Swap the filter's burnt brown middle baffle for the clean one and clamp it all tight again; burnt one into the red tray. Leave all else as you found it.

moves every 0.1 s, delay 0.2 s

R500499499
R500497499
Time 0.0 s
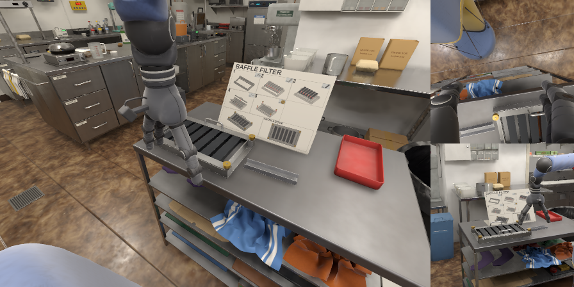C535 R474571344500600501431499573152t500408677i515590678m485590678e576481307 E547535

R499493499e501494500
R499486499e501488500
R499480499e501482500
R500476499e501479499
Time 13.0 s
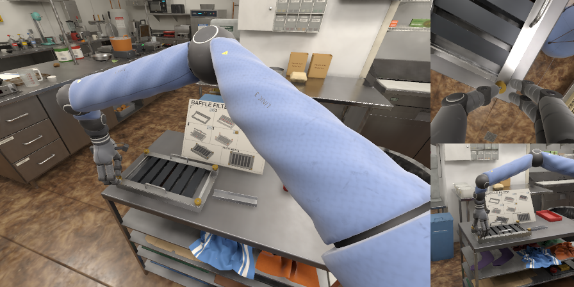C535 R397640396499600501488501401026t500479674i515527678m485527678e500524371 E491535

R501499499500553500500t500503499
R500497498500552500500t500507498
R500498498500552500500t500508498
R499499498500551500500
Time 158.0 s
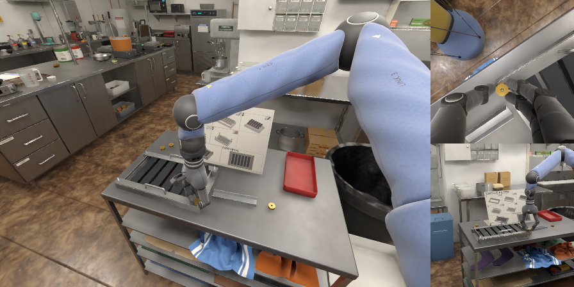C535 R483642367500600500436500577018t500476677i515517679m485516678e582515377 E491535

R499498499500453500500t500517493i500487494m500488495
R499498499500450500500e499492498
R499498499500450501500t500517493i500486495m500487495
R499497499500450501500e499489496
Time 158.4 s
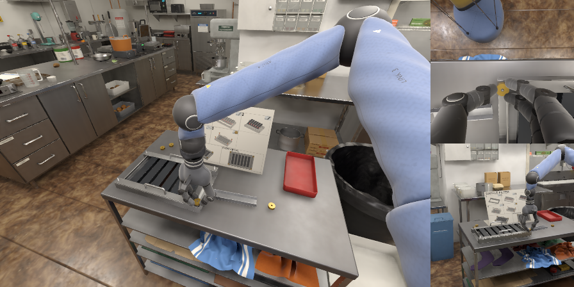C535 R483642367500600500405500530013t500479676i515515677m485514677e581513377 E491535

R499498499500450500500
R499498498501451500500
R499498499500451501500e499492497
R500498499500450501500
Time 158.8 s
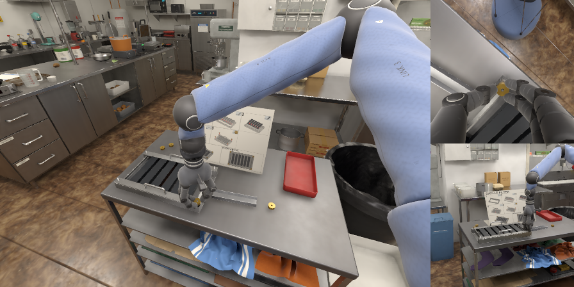C535 R483642367500600500412500452013t500479676i515514677m485514677e579507375 E491535

R500498499500451500500
R500498499500451500500e497491497
R500498499500450500500
R500498498500451501500
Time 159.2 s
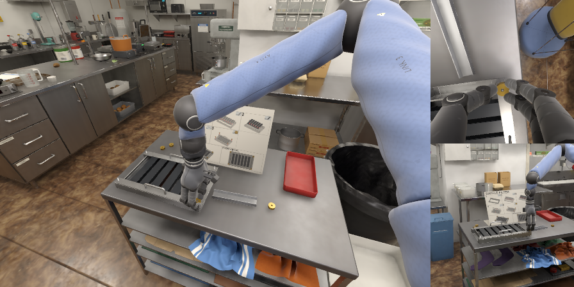C535 R483642367500600500458500409013t500479676i515514678m485514677e578505374 E491535

R500498499500450501500e498492497
R500498499500450501500
R500498499501450500500e494488496
R500498499501451500500
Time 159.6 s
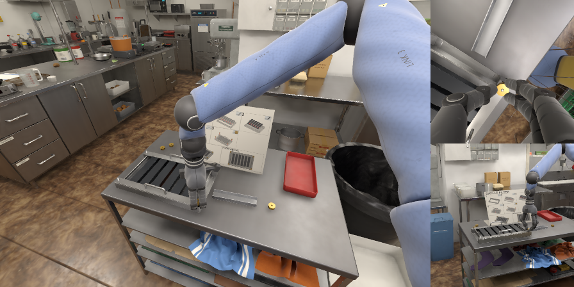C535 R483642367499600499528499404013t500479676i515514678m485514677e577501373 E491535

R500498499500450500500e495489496
R501498499500451500500
R500498499500450501500e495490495
R501498499500450501500
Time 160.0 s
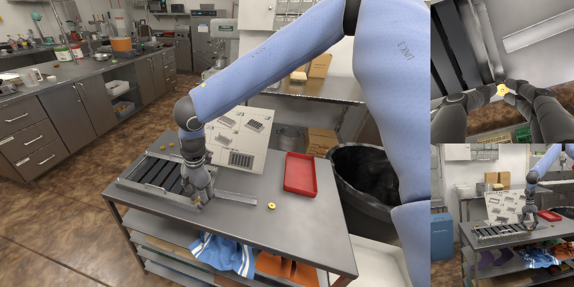C535 R483642367500600499589500453012t500479676i515514678m485514677e573495371 E491535

R501498499500451500500
R501498500500451500500e493490496
R500498500500450500500
R500498499500451501500
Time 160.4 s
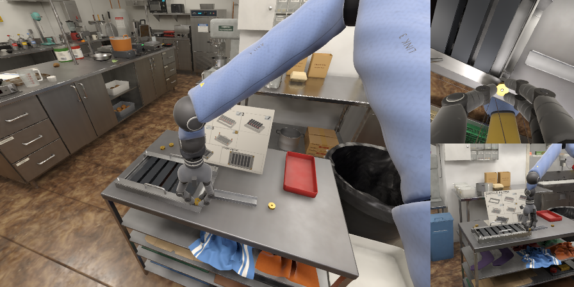C535 R483642367500600499597500524013t500478676i515514677m485513677e570490369 E491535

R500498500500451501500e494490494
R501498500500450501500
R500498499500451500500
R500498500500451500500e492490495
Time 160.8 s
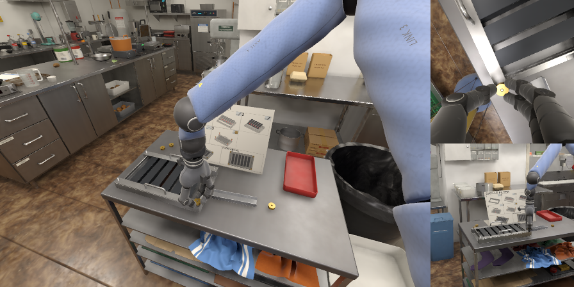C535 R483642367500600500557500582012t500478676i515514677m485513677e567485367 E491535

R500498500500451500500
R501498499500457500500
R501498500500474500500
hold
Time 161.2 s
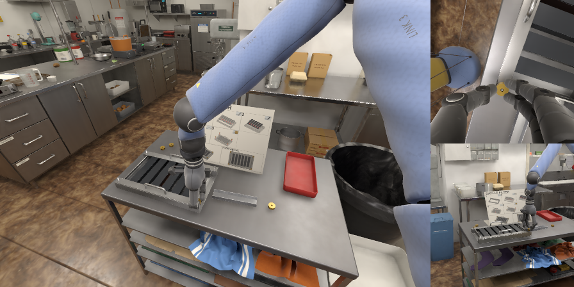C535 R483642367500600500499500600012t500478676i515514677m485513677e564482365 E491535

hold
R500498499501504500500t500516494i500489495m500490496
R500498499501509500500t500507497i500495498m500495498
R500498499500525500500t500499500i500501500m500501500e517520511
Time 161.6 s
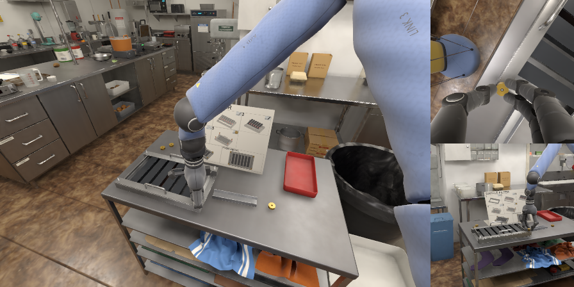C535 R483642367500600500485500599012t500478676i515514678m485513677e563481364 E491535

R500498499500542499500t500498500i500502500m500502500
R501499500500551499500t500497500i500503500m500502500
R499499499500552499500t500497500i500503500m500503500
R498499498500552500500t500495500i500509500m500509500
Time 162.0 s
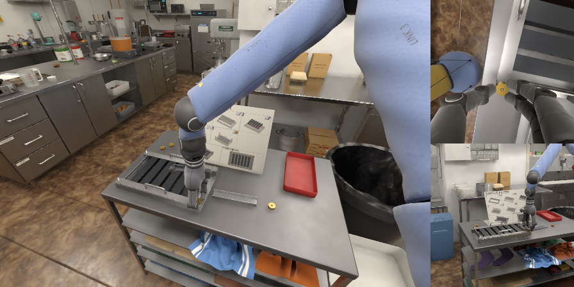C535 R483642367500600500535500594019t500475676i515516678m485515677e568488368 E491535

R499499499500551499500t500495500e509513506
R499499499500551499500t500497500m500507500
R499499499500551499500t500502500m500504501
R498499499501551500500e508512505
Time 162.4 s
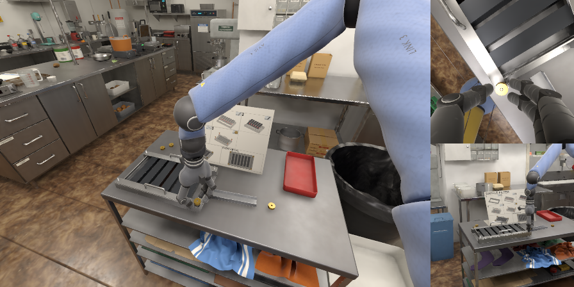C535 R483642367500600499585500552031t500470676i515524678m485523677e571492370 E491535

R499499499501551499500
R499499498500551499500
R499499498500550499500e508513505
R499499499500549500500
